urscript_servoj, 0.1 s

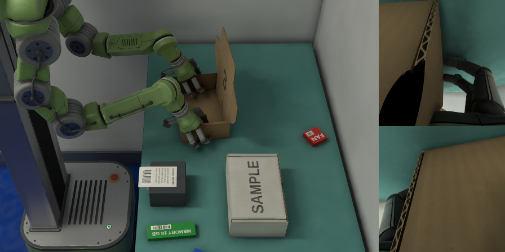R joints -13 -17 32 91 146 90 77, 532 -127 8, 51 -1 -86, 2 100 0, 15, tips 19 -18 129, 18 13 126, -18 11 129, -18 -16 129. L joints -16 -21 37 90 143 93 81, 517 113 13, 50 1 -87, -6 100 -2, 13, tips 18 10 129, 18 -19 129, -18 -16 129, -18 9 130. Torso joints 702. Base. Camera 466 -1310 1355, 1 68 -74, 100 -1 0
servoj([-0.2200, -0.2994, 0.5555, 1.5944, 2.5475, 1.5790, 1.3381]) # right
rq_move(224) # right
set_thumb([0.019, -0.018, 0.129]) # right
set_index([0.018, 0.013, 0.126]) # right
set_middle([-0.018, 0.011, 0.129]) # right
set_ring([-0.018, -0.016, 0.129]) # right
servoj([-0.2782, -0.3659, 0.6484, 1.5721, 2.5045, 1.6199, 1.4202]) # left
rq_move(229) # left
set_thumb([0.018, 0.010, 0.129]) # left
set_index([0.018, -0.019, 0.129]) # left
set_middle([-0.018, -0.016, 0.129]) # left
set_ring([-0.018, 0.009, 0.130]) # left
set_torso([0.702])
set_base([0.000, 0.000, 0.0000])

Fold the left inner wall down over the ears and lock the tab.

servoj([-0.2169, -0.2938, 0.5349, 1.5811, 2.5674, 1.5397, 1.3519]) # right
rq_move(215) # right
set_thumb([0.019, -0.017, 0.129]) # right
set_index([0.018, 0.019, 0.131]) # right
set_ring([-0.018, -0.015, 0.129]) # right
servoj([-0.3026, -0.3799, 0.6586, 1.5918, 2.4648, 1.6310, 1.4375]) # left
rq_move(223) # left
set_thumb([0.018, 0.016, 0.130]) # left
set_index([0.018, -0.016, 0.130]) # left
set_middle([-0.018, -0.016, 0.131]) # left
set_ring([-0.018, 0.017, 0.131]) # left
